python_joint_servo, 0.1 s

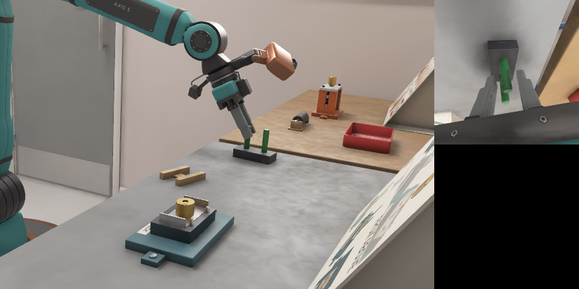R joints -19 -1 108 0 42 0, 714 225 61, 48 17 -86, -32 95 1, 31. Camera 1193 -693 307, -50 82 -26, 84 54 8
arm.servo_j([-0.332, -0.013, 1.885, 0.004, 0.732, 0.006])
arm.gripper.move(0.031)

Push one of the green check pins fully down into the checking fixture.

arm.servo_j([-0.331, -0.012, 1.885, 0.004, 0.733, 0.006])
arm.gripper.move(0.000)
